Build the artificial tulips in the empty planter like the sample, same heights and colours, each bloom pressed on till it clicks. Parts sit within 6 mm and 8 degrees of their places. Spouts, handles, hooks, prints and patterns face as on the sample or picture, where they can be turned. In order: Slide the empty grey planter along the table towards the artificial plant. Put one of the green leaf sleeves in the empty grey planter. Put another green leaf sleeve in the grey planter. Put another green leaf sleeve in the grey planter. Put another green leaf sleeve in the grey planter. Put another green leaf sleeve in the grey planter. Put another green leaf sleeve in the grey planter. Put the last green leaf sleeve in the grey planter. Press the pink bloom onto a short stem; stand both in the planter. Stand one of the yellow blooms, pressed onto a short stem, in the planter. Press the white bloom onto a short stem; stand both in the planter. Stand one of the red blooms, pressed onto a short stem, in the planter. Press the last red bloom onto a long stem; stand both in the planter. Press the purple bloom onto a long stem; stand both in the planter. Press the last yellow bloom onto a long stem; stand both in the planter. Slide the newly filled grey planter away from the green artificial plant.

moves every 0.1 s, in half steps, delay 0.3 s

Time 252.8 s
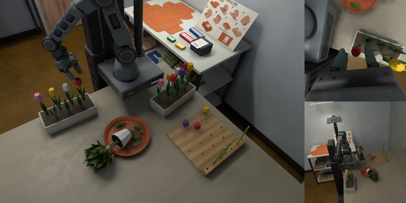C550 R414701456546586476453501412046e455605484

R595480439
R597488439
R599494443
R598500444500504497500
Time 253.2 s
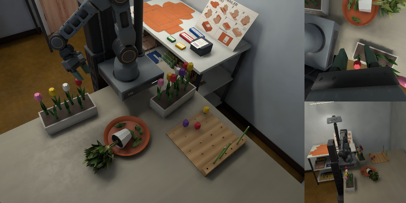C550 R427691446546586477453501412046e470603487

R599502446500508500500
R601506447502514501500
R602508448502520501500
R603510451502524501500
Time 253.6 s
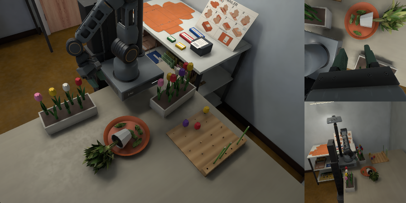C550 R450689432546586476452501412046e479603494

R604512452500524503500
R603516457500522503500
R605518458502524501500
R605520461502524501500
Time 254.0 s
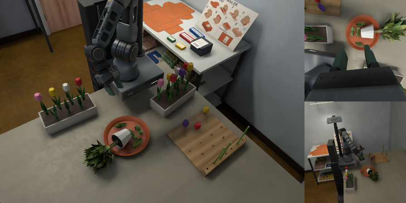C550 R469691423541587472442501419046e480604502

R607520465502524501500
R607522468503522503500
R606524472503522503500
R606528475502522501500
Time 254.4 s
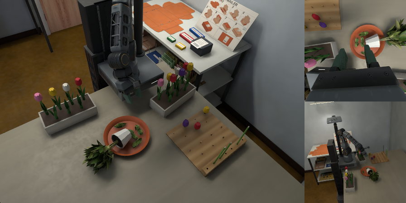C550 R493695413533588466428501431046e474604501

R609530480502524501500
R611532485502524501500
R610534489502522501500
R609538493502522501500
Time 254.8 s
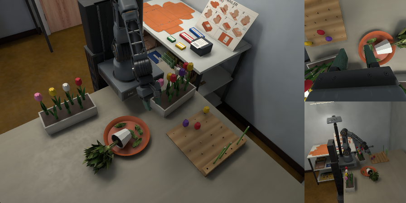C550 R515700408526589463418500443046e474603488

R608542500502522501500
R607546508503522500500
R603550512504522501500
R599554517504522501500
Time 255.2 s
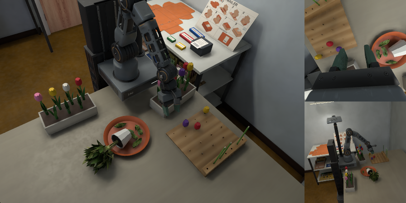C550 R538707406518590461409500458046e486605475

R595558524503522500500
R589562532503522500500
R581568535503522500500
R569578536503522500500
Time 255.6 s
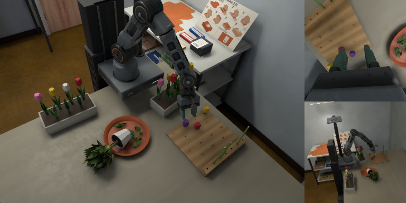C550 R559717408511591461404500473046e503612466

R552582534503520500500
R532572525503516500500
R514554512503512500500
R503530505
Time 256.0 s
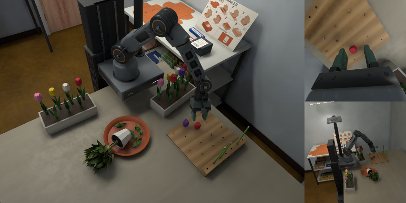C550 R575732416504592462401500490046e520623463

hold
hold
R498500499
hold
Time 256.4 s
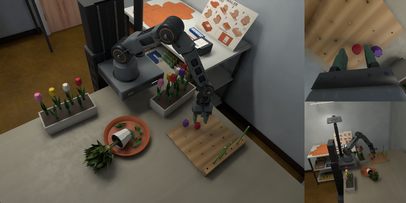C550 R579742418501593463400500497046e528631462

hold
hold
R498518496
R497540495
R498558496
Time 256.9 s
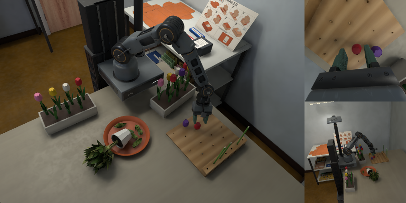C550 R578742418501593463400500496046e528631462

R500562497
R500556500
R500544500
R500524500
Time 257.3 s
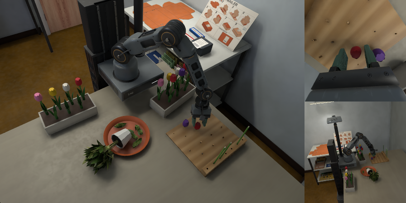C550 R578749417501593463400500496046e531636460

hold
hold
R500500500500500500474
R500500500
